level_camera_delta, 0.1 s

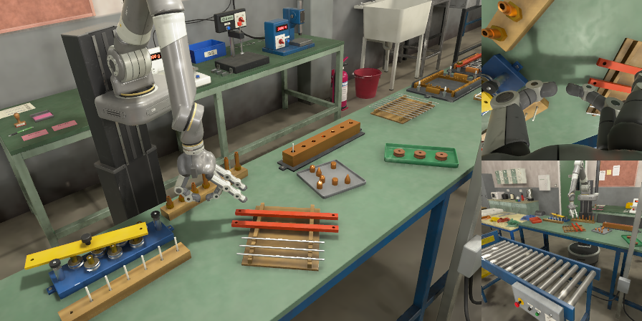R -176 695 983, 2 100 0, 100 -2 0, 14, tips 0 -20 158, 30 124 157, 0 18 160, -30 124 157. Base. Camera 801, -4 50 87, 100 9 0

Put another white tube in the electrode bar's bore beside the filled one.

R465501461500500499499t500499500i500500500m500500500r500500500 B500500500
